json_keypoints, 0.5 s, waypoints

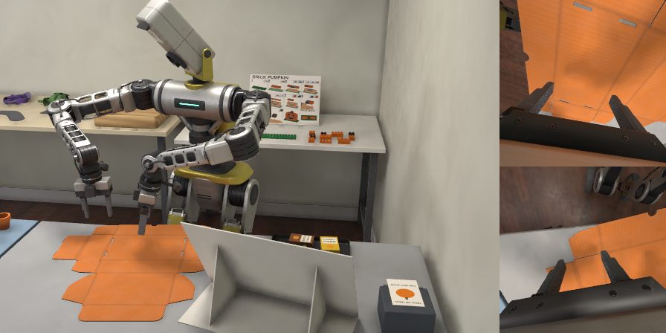R 367 -220 71, -3 6 -100, -39 92 7, 66. L 392 -21 89, 8 -20 -98, 90 43 -1, 104. Base. Camera 1627 872 853, -86 -37 -36, -39 92 0
{"right": {"points": [370.7, -227.0, 191.0, 383.8, -259.1, 68.3, 350.3, -180.2, 74.1]}, "left": {"points": [381.7, 3.0, 205.7, 447.9, 5.8, 88.0, 335.9, -47.4, 89.1]}, "base": [0.0, 0.0, 0.000]}

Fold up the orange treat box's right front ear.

{"right": {"points": [369.8, -226.8, 155.8, 382.7, -257.2, 33.2, 350.3, -181.0, 38.9]}, "left": {"points": [381.0, 7.3, 125.7, 448.4, 6.5, 8.7, 334.3, -42.0, 8.9]}}
